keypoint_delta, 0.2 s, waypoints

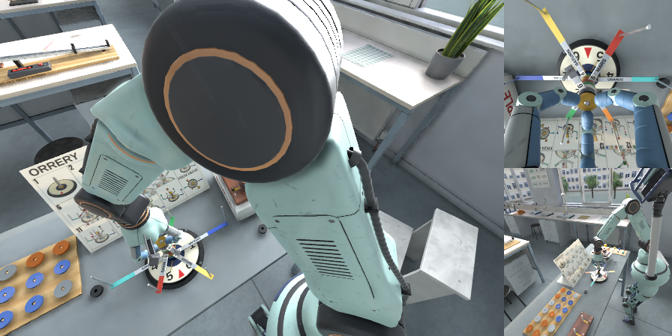R -241 561 201, 1 100 1, -100 1 -3, 24, tips 0 -21 132, 17 9 132, -17 9 132. Base. Camera 1540, 0 78 63, 100 0 0

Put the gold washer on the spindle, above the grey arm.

R500505499485500499515500501t500503498i498498499m503497498
